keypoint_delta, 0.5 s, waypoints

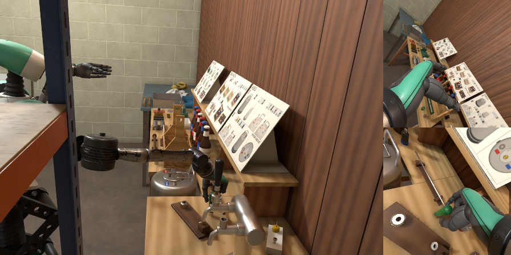R 116 610 1024, 0 100 -1, 77 0 63, 24, tips 15 20 124, 15 74 125, 6 44 68, -10 41 61, -22 40 55. L -406 217 1482, 99 8 -8, -7 -2 -100, 96, tips 15 12 123, 21 -106 124, 4 -106 125, -13 -107 122, -28 -104 102. Base. Camera 1494, 2 31 95, 100 -6 0

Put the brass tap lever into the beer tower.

R500457498506500506492500494t500506500i500495500m500499506r500499505l501499505 L500500500 B500500500
